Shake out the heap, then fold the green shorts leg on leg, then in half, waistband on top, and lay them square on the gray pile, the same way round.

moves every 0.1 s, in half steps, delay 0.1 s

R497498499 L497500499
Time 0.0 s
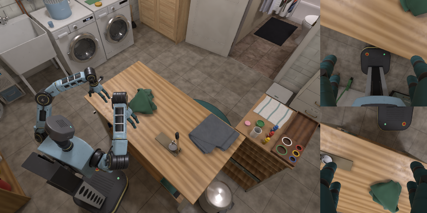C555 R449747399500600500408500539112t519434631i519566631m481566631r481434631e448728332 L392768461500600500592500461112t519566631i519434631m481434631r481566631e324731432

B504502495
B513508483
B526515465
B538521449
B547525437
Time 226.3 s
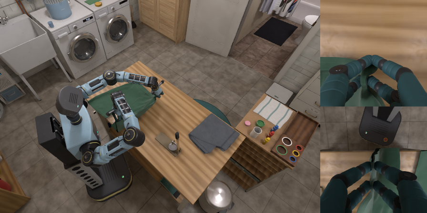C555 R427787427489599489429500570000t518492632i519508633m481505633r481490633e464728363 L499811499522595522571499430000t519502631i519493632m481478629r481496628e410752492

B496511500
B492523500
B487536500
B483546500
B481554500
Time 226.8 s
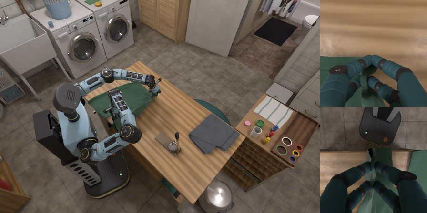C555 R420787434489599490429499570000t518492632i519508633m481505633r481490633e458728369 L491811506522595522571500430000t519502631i519493632m481478629r481496628e403752498

B479560500
B477564500
B477565500
B477563500
B479560500
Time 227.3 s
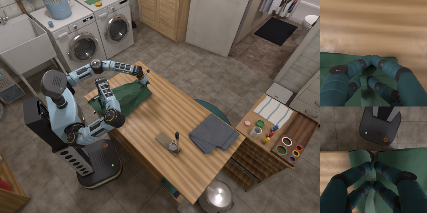C555 R393787461489599489429500570000t518492632i519508633m481505633r481490633e430728397 L464811532522595521571499430000t519502631i519493632m481478629r481496628e376752525

B481554500
B484546500
B487536500
B491525500
B495513500
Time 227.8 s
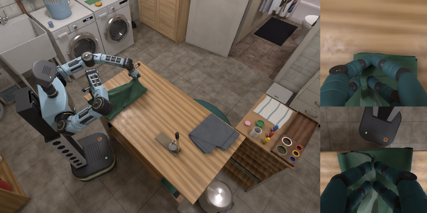C555 R377787477489599489429500570000t518492632i519508633m481505633r481490633e415729411 L448811548522595521571499430000t519502631i519493632m481478629r481496628e361752540

hold
hold
hold
hold
hold
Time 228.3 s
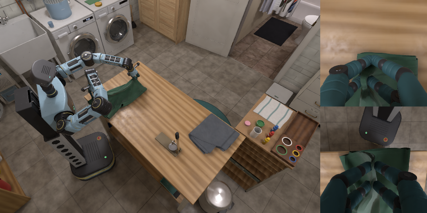C555 R376787477489599489429500570000t518492632i519508633m481505633r481490633e413728414 L447811549522595522571500430000t519502631i519493632m481478629r481496628e358752542

hold
hold
hold
hold
R499498498
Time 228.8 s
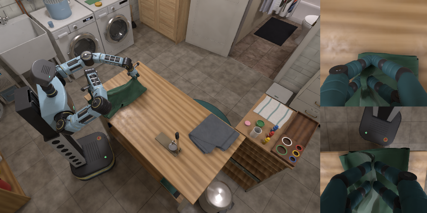C555 R376787478489599489429500570000t518492632i519508633m481505633r481490633e413728414 L447811549522595522571499430000t519502631i519493632m481478629r481496628e358752542

R502492495 L500492496498500496500
R507484490 L507484490498500495500
R514474483 L513474485498500490500
R522466477 L521464479496500486500
R532456468 L527454472494498481500
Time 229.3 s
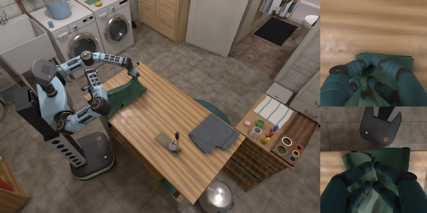C555 R378784476489599489429500570000t518492632i519508633m481505633r481490633e413728412 L449809548525595520571496430000t519502631i519493632m481478629r481496628e358752542

R538448463 L533448467492498477500
R541444459 L536444464491498475500
R542444457499500498500e501488449 L540442462490498474500
R543442454504500498500 L539440460491498475500
R543438454505500498500 L541440459493498479500
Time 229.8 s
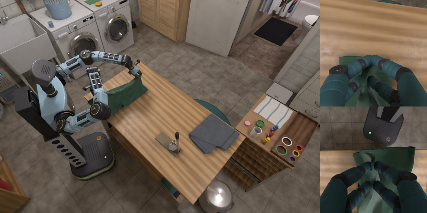C555 R386774469489599490429499570000t518492632i519508633m481505633r481490633e414727403 L457798541540591516570481431000t519502631i519493632m481478629r481496628e358749542

R545438453510500498500 L540440458494498481500
R547444453510500498500 L541442455494498481500
R548458450510500498500 L542456452494498483500
R548474450 L545470453496500486500
R545488453504500498500e498514446 L544488456
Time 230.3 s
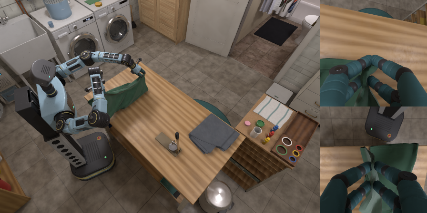C555 R396763459490599497429495570000t518492632i519508633m481505633r481490633e414727389 L466787532551585512568469434000t519502631i519493632m481478629r481496628e361746536

R542500457 L541498459
R533506465 L533504465
R525506473 L523504472
R512504483 L510504484
L501502493
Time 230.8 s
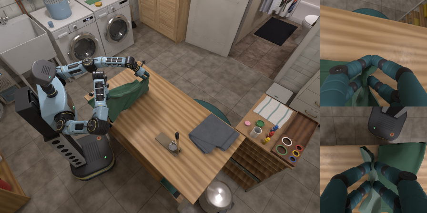C555 R404763451490600498429494570000t518492632i519508633m481505633r481490633e414730380 L474787525552585511567467433000t519502631i519493632m481478629r481496628e368748522

hold
L494498501499500498500
hold
hold
L496498500
